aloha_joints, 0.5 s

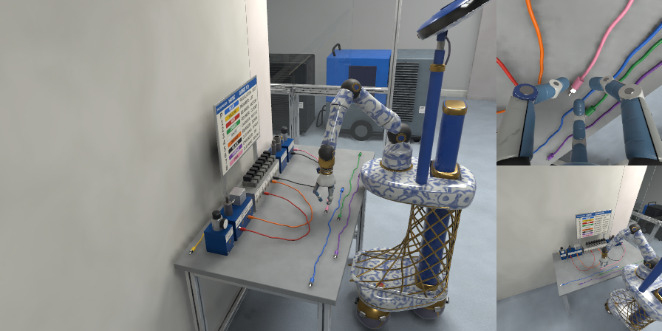R joints -12 41 40 116 -42 39 -107, 355 285 879, -1 -1 -100, -99 -11 1, 33, tips 0 -25 147, 21 12 146, -21 12 147. Torso joints 571. Base. Camera 29 1947 1928, 36 -82 -45, -93 -37 -7
[-0.210, 0.716, 0.692, 2.020, -0.730, 0.680, -1.874, 0.23, 0.000, -0.025, 0.147, 0.021, 0.012, 0.146, -0.021, 0.012, 0.147, 0.571, 0.000, 0.000, 0.000]

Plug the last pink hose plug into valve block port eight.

[-0.257, 0.752, 0.653, 2.022, -0.771, 0.639, -1.831, 0.23, 0.000, -0.024, 0.147, 0.022, 0.012, 0.146, -0.021, 0.012, 0.147, 0.571, 0.000, 0.000, 0.000]
